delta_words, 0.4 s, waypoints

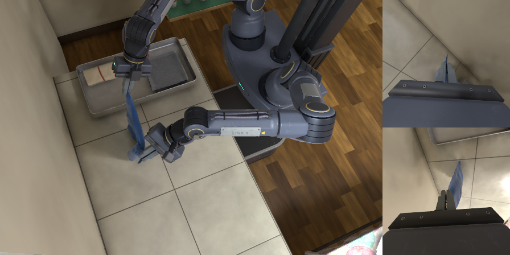R -149 953 522, -25 88 -40, 89 37 27, 2. L -79 956 302, -65 73 -19, -70 -48 53, 3. Base. Camera 1230, 6 92 38, 100 -7 0

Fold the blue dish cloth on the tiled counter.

R right 29 down 40 away 9 tipaway 1 tipright 3 close 2 L right 28 down 39 away 8 tipaway 2 tipright 7 open 3
